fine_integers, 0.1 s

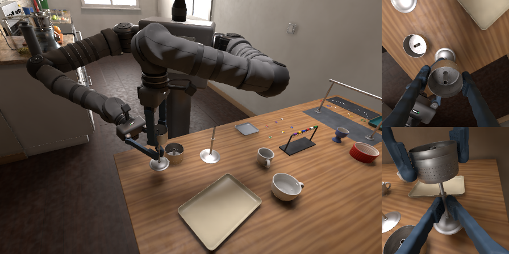R 505 46 108, 48 84 -26, 87 -50 0, 5. L 507 49 195, 0 0 -100, 100 -9 0, 58. Camera 946 204 553, -81 -10 -58, -17 98 6
50514,4574,10834,-18205,-10485,-13944,463,50750,4879,19475,23196,21153,-27,5847

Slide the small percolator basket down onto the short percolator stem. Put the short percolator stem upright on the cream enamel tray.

50496,4588,10841,-18227,-10486,-13944,0,50750,4879,18775,23183,21167,-25,5191
